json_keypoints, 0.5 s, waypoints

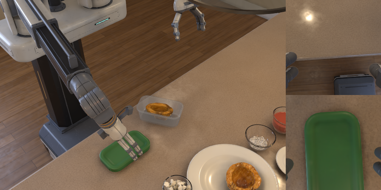R 730 -221 48, 0 31 -95, 100 -1 0, 115, tips 0 -66 146, 12 65 146, -12 65 146. L 573 249 194, 33 -4 -94, -11 -99 0, 102, tips 0 60 145, 12 -59 147, -12 -59 147. Camera 1299 -592 873, -57 46 -67, 66 75 -4
{"right": {"points": [729.2, -258.1, 161.9, 662.2, -220.2, 47.8, 797.0, -221.3, 48.0], "thumb": [0.0, -66.4, 145.6], "index": [11.5, 65.4, 146.4], "middle": [-11.5, 65.4, 146.4]}, "left": {"points": [532.8, 253.6, 306.9, 566.1, 188.2, 194.0, 579.3, 309.6, 193.6], "thumb": [0.0, 60.3, 145.5], "index": [11.5, -59.2, 146.9], "middle": [-11.5, -58.6, 147.0]}}

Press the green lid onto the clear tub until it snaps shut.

{"right": {"points": [728.6, -258.6, 131.8, 662.1, -220.3, 17.5, 797.1, -221.4, 18.3], "thumb": [0.0, -66.5, 145.6], "index": [11.5, 65.8, 146.3], "middle": [-11.5, 65.8, 146.3]}, "left": {"points": [533.0, 252.8, 306.5, 566.2, 187.0, 193.7, 579.5, 309.1, 193.2], "thumb": [0.0, 61.3, 145.5], "index": [11.5, -59.5, 146.8], "middle": [-11.5, -58.9, 147.0]}}
